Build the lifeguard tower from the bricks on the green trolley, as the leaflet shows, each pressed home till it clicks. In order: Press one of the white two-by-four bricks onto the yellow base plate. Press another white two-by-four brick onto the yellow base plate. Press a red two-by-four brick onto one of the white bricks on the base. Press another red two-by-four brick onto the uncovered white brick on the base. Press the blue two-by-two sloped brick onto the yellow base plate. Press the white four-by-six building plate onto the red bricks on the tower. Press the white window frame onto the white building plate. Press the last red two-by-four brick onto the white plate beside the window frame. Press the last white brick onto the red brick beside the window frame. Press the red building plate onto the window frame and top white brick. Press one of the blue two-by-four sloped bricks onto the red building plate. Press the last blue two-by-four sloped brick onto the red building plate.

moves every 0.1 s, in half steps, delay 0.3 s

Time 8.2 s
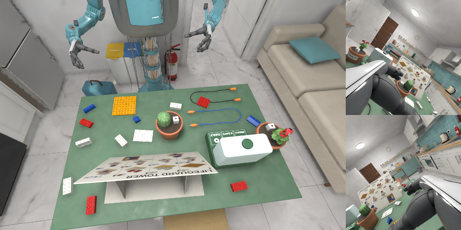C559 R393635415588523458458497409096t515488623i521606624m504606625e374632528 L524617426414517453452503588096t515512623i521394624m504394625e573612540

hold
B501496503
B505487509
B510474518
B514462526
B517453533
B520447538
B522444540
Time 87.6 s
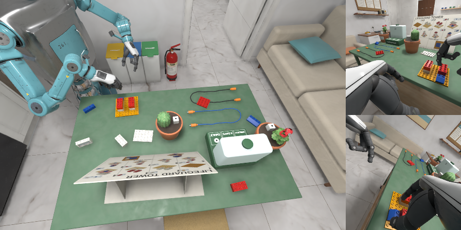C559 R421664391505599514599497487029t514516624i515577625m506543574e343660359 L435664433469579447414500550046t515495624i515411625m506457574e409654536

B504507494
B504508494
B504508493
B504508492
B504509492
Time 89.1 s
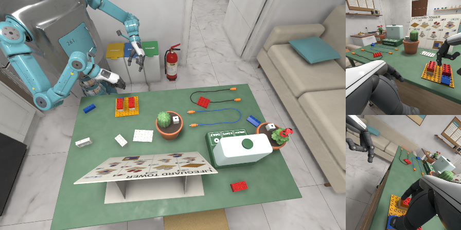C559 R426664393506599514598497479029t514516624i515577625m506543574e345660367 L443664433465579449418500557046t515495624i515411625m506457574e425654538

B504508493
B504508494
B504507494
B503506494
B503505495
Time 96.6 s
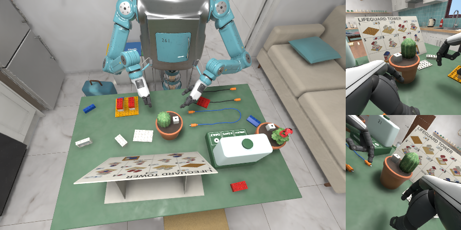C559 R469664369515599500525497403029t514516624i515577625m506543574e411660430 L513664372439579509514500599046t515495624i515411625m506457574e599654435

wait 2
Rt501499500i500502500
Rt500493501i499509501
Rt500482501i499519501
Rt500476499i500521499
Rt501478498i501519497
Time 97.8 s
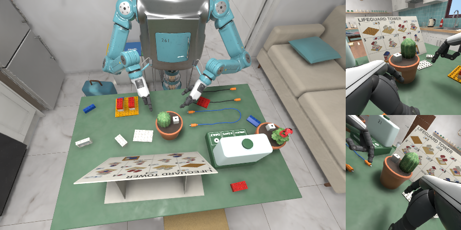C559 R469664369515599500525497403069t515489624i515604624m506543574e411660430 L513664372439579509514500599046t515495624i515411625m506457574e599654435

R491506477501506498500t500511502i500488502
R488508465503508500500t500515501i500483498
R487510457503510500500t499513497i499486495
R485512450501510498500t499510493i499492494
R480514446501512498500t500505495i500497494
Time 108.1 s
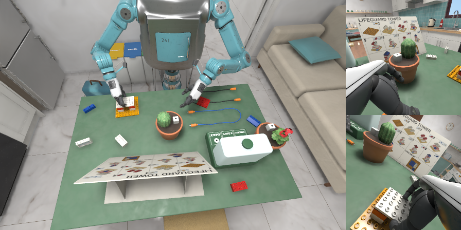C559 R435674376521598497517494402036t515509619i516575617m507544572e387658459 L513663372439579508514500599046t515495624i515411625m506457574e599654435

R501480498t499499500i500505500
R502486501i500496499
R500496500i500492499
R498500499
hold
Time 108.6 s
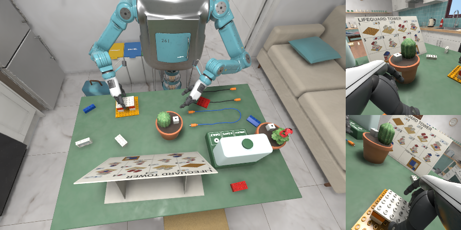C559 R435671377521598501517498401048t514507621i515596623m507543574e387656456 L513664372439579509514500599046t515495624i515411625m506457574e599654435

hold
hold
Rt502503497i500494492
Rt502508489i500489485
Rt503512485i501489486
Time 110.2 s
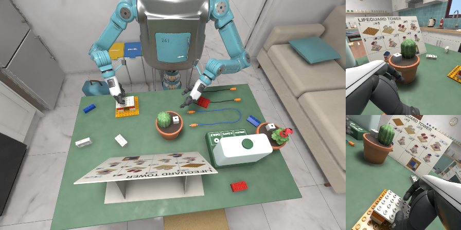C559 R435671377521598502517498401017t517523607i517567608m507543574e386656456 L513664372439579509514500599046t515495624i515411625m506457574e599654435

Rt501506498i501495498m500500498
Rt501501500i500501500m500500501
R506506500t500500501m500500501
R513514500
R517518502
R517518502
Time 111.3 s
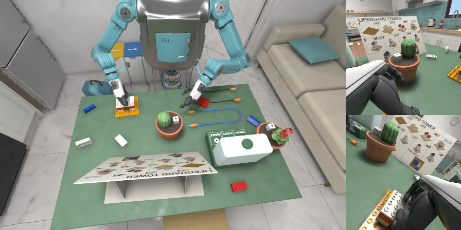C559 R439675377521598502517498401012t517527606i518566607m506543575e389658456 L513664372439579509514500599046t515495624i515411625m506457574e599654435

R500534500513500503500i499501502
R499538502516500503500t499499502
R499542504514500502500t499501501i499502503m500500499
R499540504507500501500t499503500i500500502m500500497
R498540506500500500500t499504500
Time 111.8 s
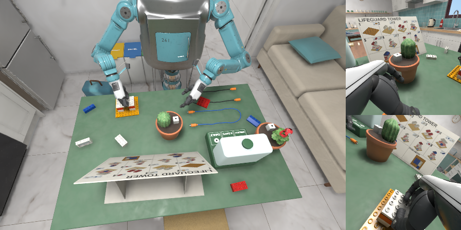C559 R439676376521598505516501401011t518528605i518564604m506543575e389658454 L513663372439579508514500599046t515495624i515411625m506457574e599654435

R498540506493500499500t499504500i500499502m500500497
R498538506489500498500m500500497
R498538506486500498500t498501502m500500497
R497538503489500498500i499499502m500500497
R499538502491500498500t498498505i499499501m500500497
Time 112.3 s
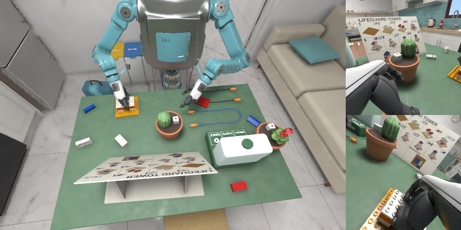C559 R439677376521598503516499401007t519531603i519564604m506543572e389659456 L513664372439579509514500599046t515495624i515411625m506457574e599654435

R498538499496500499500t498496506i500500501m500501498
Rm500501500
R500538497500500500500t498496506i500499500m500500502
Rm500500503
hold
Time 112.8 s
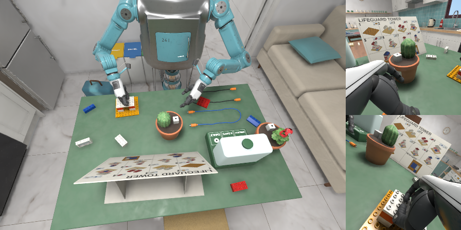C559 R439677377523597492516488402004t520535600i518565607m506544567e389660462 L513663373439579508514500599046t515495624i515411625m506457574e599654435

Rm500500502
Rt498496505m500500502
R500526497507500501500t498495505i500501500
R500514497511500502500t497493506i499503501m500500502
R500506497511500502500t497493505i499504501m500500502
R500498500511500502500t497492504i499505501m500500502
R499492502t497491503i499505501m500500502
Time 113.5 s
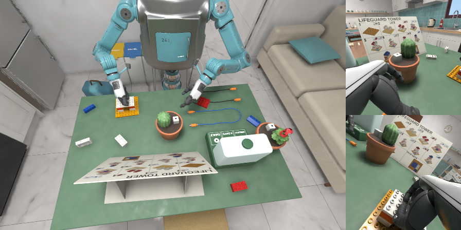C559 R439677377522597496516492402005t520534602i518564607m506544571e389659461 L513664372439579508514500599046t515495624i515411625m506457574e599654435

R500486500t497492503i499505501
R500476500t499497501m500500501
R500470500t500501500i500499500
R498480499t501502499
hold
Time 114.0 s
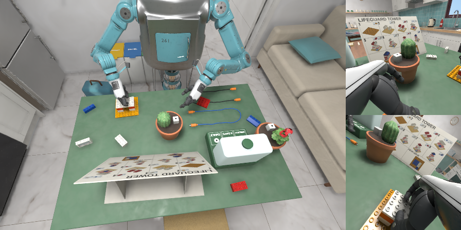C559 R439674377521598502516498401018t516523607i517570608m506543574e388658456 L513663372439579509514500599046t515495624i515411625m506457574e599654435

R500500500
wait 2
Rt500500501i499501502
Rt501495509i498508511
Rt502481517i497522517
Rt499469516i499530514
Rt498469508i501525506
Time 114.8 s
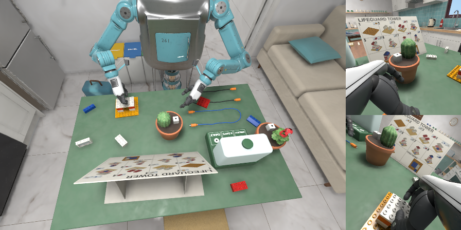C559 R439671377521598502516498401016t517525607i517569609m506543574e388657454 L513664372439579509514500599046t515495624i515411625m506457574e599654435

Rt499481501
Rt499492499i501506498
Rt499496499
hold
Rt499502501i499500500
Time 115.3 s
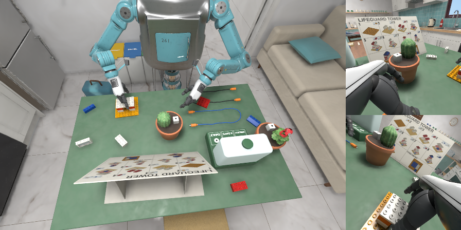C559 R439671377521598502516498401068t517490624i516602625m506544574e388657454 L513664372439579509514500599046t515495624i515411625m506457574e599654435

R494496495501504498500t499509501i499496500
R486490488501510496500t500509501
R474482478501518493500t500505501i500496500
R464476471501524493500t500502500i500496500
R458472466502530491500t500501499
R455472461501534490500t500503499
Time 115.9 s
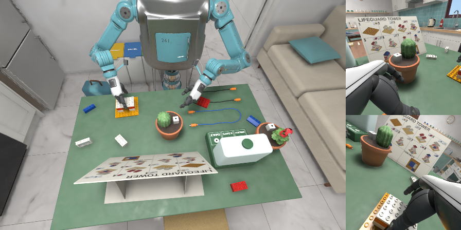C559 R437669375523597501512498401059t515496625i515597625m506544574e388656454 L513664372439579509514500599046t515495624i515411625m506457574e599654435

R453476459499534489500t500499500
R452480461499534489500t500504501i501495501m500500499
R452486461499534489500t500502500i501500500m500500501
R452490461496534489500i500501500
R452496461495536490500m500500501
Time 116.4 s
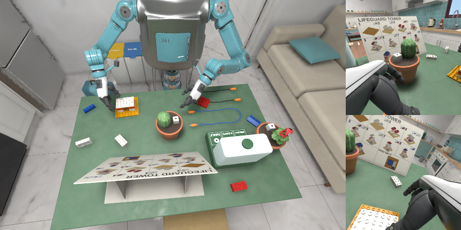C559 R425662365532595494483499401056t515497624i515594625m506544574e388655450 L513664372439579509514500599046t515495624i515411625m506457574e599654435

R453498462495536490500
R453500462495534490500
R453502462494534492500
R453506462492536491500
R453508462491536492500
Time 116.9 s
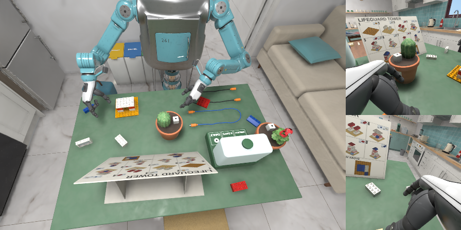C559 R413660355537591480453500412053t515500624i515594626m506543575e390656446 L513664372439579509514500599046t515495624i515411625m506457574e599654435

R456514462492534493500
R456518462492534493500
R456522462490536494500
R456528462488536495500
R459530465490532496500
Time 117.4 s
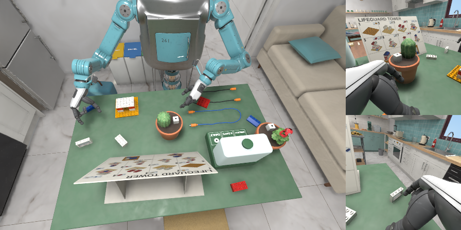C559 R400662344535586463428500431054t515500624i515594626m506543575e395658443 L513664372439579509514500599046t515495624i515411625m506457574e599654435

R464530469491530498500
R471524475493524496500
R480518483494518498500
R488512490
R495506496499504502500
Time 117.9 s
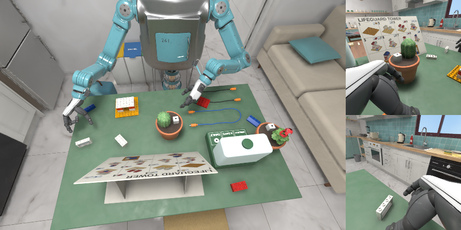C559 R389669334526581447411499455054t515500624i515594626m506543575e401660439 L513664372439579509514500599046t515495624i515411625m506457574e599654435

hold
hold
R505504488t500503500i500498500
R511510475t500505500i500496500
R514518465
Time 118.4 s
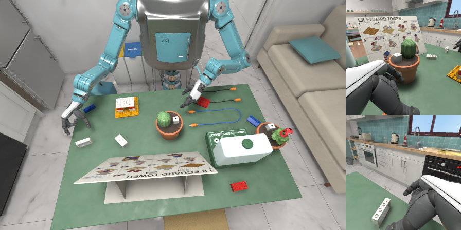C559 R387671332523579443408498461054t515500624i515594626m506543575e404661437 L513664372439579509514500599046t515495624i515411625m506457574e599654435

R516522461t500501500i500499500
R514528465t500505500i500497500m500500499
R511528472t500501500i500499500
R506524484t500503500i500498500
R504516493t500498500
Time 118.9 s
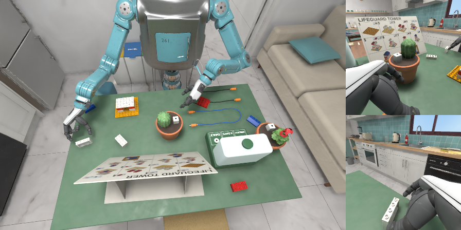C559 R390675324523579444408499461048t516504624i515591626m506543575e407660432 L513664372439579509514500599046t515495624i515411625m506457574e599654435

R500508497
hold
R500500500
hold
hold
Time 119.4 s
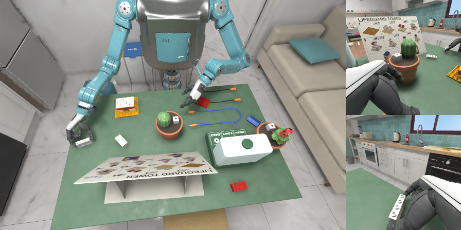C559 R391680321523579443408498461046t516505624i515589626m506544574e410659430 L513664372439579509514500599046t515495624i515411625m506457574e599654435

Rt499505500i500496500
Rt499511500i500490500
Rt500511500i500489500
Rt500501500i500500499
Rt501504500i501496500m500500499
Rt501509500i501491500m500500497
Rt501511500i501489500
Rt500512499i500488499m500500497
Rm500500497
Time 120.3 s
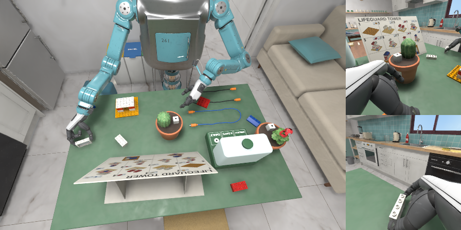C559 R391680321523579443408498461040t515509625i515585625m506544573e410659430 L513664372439579509514500599046t515495624i515411625m506457574e599654435

Ri501488499m500500497
Rm500500497
hold
Rm500500497
R500498500
R503482503m500500497
R505462507498496499500
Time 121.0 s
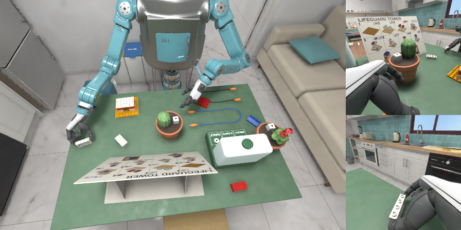C559 R391680321523579443408498461039t515510624i515583625m506544567e410659430 L513664372439579509514500599046t515495624i515411625m506457574e599654435

R513450522498484499500
R524448537501474498500t501512499m500501498
R532454546501466498500
R535460549501464498500
R535468551501462498500
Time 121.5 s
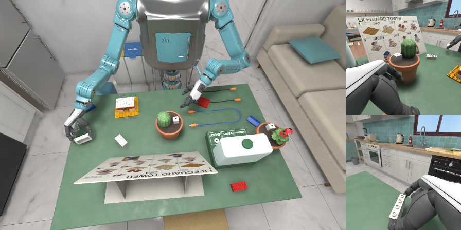C559 R394672324527579445411499454039t515510624i515583625m506544564e408659431 L513664372439579509514500599046t515495624i515411625m506457574e599654435

R535474551501462498500
R538480551501462498500
R538484551500462500500e466492537
R538488551500460500500
R536492550500460500500
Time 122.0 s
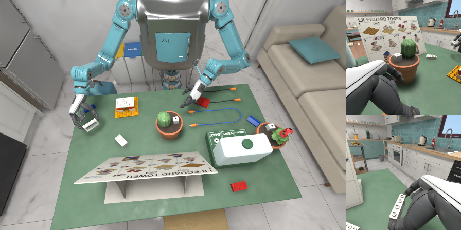C559 R403663338544579457430500428039t515510624i515583625m506545562e399660440 L513664372439579509514500599046t515495624i515411625m506457574e599654435

R536494550501462498500
R538496551501462498500
R538498551500462500500
R539500550500462500500
R538500548500462500500
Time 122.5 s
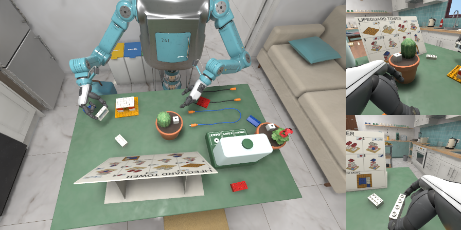C559 R414660352555579474459499409039t515510624i515583625m506545562e392658449 L513664372439579509514500599046t515495624i515411625m506457574e599654436

R538500548500462500500
R539500550498462499500
R538502548498464499500
R532508543500468500500
R527514534500474500500
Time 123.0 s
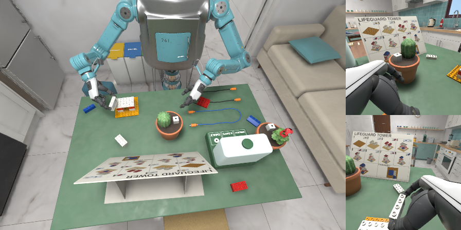C559 R424660366560579494492499400039t515510624i515583625m506545562e388657456 L513664372439579509514500599046t515495624i515411625m506457574e599654436

R517520520501484498500
R508522509
R503514503
R500504500500498500500
hold
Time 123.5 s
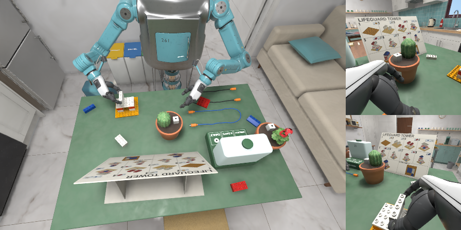C559 R431663375561579508515498401039t515510624i515583625m506545562e388658459 L513664372439579509514500599046t515495624i515411625m506457574e599654436

hold
hold
R498504499502502501500
R500508497503502500500
R500510497
R500510500
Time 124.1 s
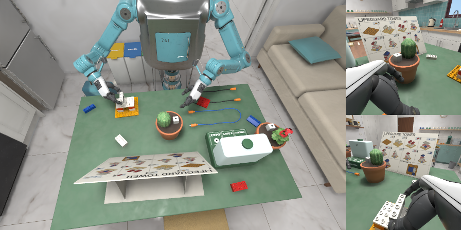C559 R431664375561579508516498401039t515510624i515583625m506545562e388658460 L513664372439579509514500599046t515495624i515411625m506457574e599654435

R500512500
R500512500
hold
hold
Rt500516499i500486499m500500501
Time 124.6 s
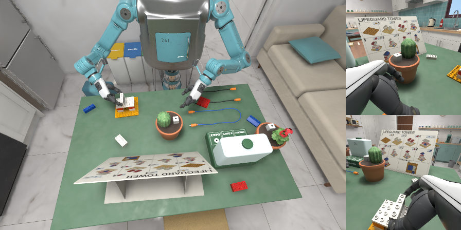C559 R431666375561579509515499401039t515510624i516583625m506545562e388659460 L513664372439579509514500599046t515495624i515411625m506457574e599654435

R502508501t501528496i501474496m500500502
R502510501t502537492i503465492m500500501
R500514500t502538491
R500518500t502539491i504463491
R500522500m500500499
R500520500i502463490
R502520501
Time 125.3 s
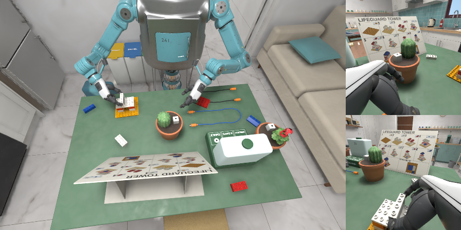C559 R431667375561579508515499401038t517511624i517583625m506545564e389659460 L513664372439579509514500599046t515495624i515411625m506457574e599654436

R503520500
R503522500
hold
hold
R502516501t499520497i500481497
R503512500t500501500i500500501
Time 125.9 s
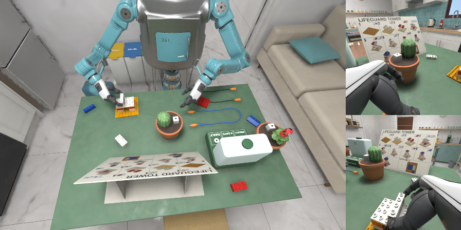C559 R431668375561578508515498401038t519511625i518582625m506545563e389659461 L513664372439579509514500599046t515495624i515411625m506457574e599654436

R503508500502502501500t500499500i500501500
R504504501t500499500i500501500
R503496500t500499500i500501500
R502494501t500498500i500502500
R500490500t498492500i499508500m500499504
R500488500t497491500i498509500m500498507e502500494
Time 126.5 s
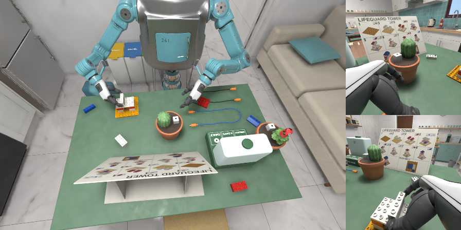C559 R431669375561579508515499401042t519508624i518585626m506545563e389659461 L513664372439579509514500599046t515495624i515411625m506457574e599654435

R500480500t497494500i498506500m500499509
R500474500t498498500
R500470500t499501500i499499500m500501505
R500474500
R500484500
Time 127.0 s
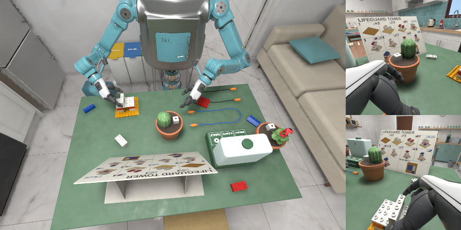C559 R431666375561579508514499401053t517500625i516594626m506543569e389659460 L513664372439579509514500599046t515495624i515411625m506457574e599654435

hold
hold
hold
L500482500
L500464500
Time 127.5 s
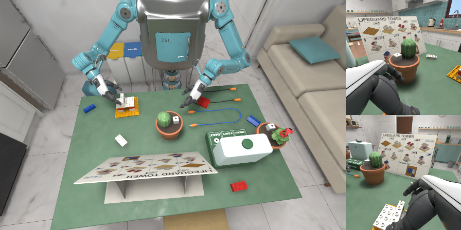C559 R431660375561579508514499401053t515501625i515593626m506544574e387657458 L513664372439579509514500599046t515495624i515411625m506457574e599654436

L500442500
L500428500
L500416500
L500410500
L500408500
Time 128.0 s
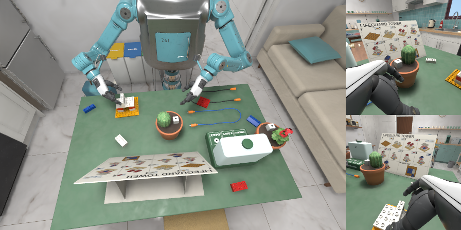C559 R431660375561579508514499401053t515501625i515593626m506544574e387657458 L513655372439579508514500599046t515495624i515411625m506457574e599651433

L500410500
L500420500
L500432500
L498450499
L500466500
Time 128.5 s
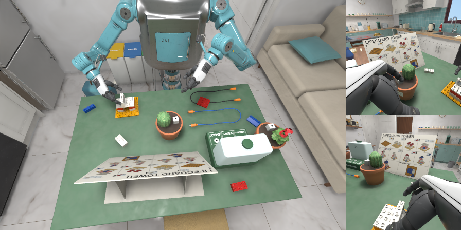C559 R431661375561579508514499401053t515501625i515593626m506544574e387657458 L513631372439579508514500599046t515495624i515411625m506457574e597640422

L500482500
L500494500
hold
hold
B500501499
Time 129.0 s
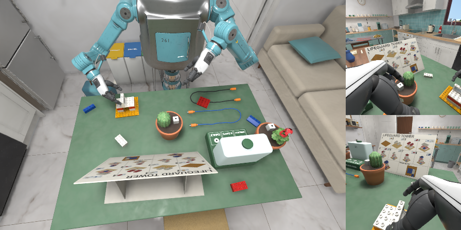C559 R431661375561579508514499401053t515501625i515593626m506544574e387657458 L513621372439579509514500599046t515495624i515411625m506457574e595633417

B498506496
B496513491
B494521487
B492529482
B490535478
B488541474
B487546470
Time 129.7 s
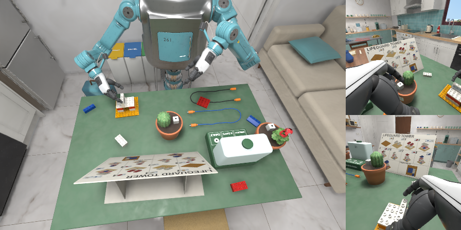C559 R433661378561579507512499401053t515501625i515593626m506544574e392657462 L515621373439579510517500599046t515495624i515411625m506457574e598633416

B486551467
B485556465
B484560462
B484563460
B483565458
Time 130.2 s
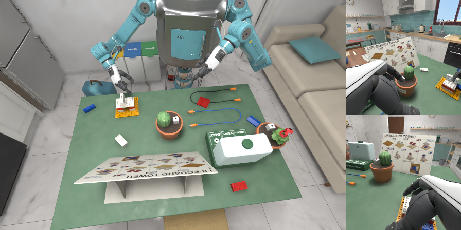C559 R446661393562579500501499400053t515501625i515593626m506544574e413657481 L527621379441579517527500596046t515495624i515411625m506457574e613633413

B483566457
B483567457
B482567457
B482567458
B483565459
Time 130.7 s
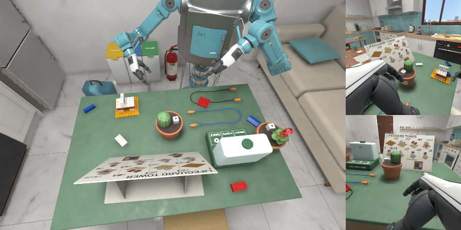C559 R466661411561579490486499401053t515501625i515593626m506544574e448657503 L544621385444579526542500591046t515495624i515411625m506457574e635633405

B484563460
B484559462
B485556464
B486551467
B488546470
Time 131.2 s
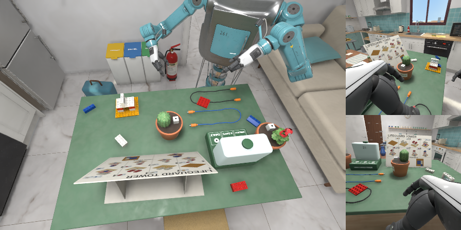C559 R491660427559579481470499405053t515501625i515593626m506544574e488657521 L564621388449579534556500583046t515495624i515411625m506457574e656633393

B489541474
B490535478
B492528482
B494521486
B496514491
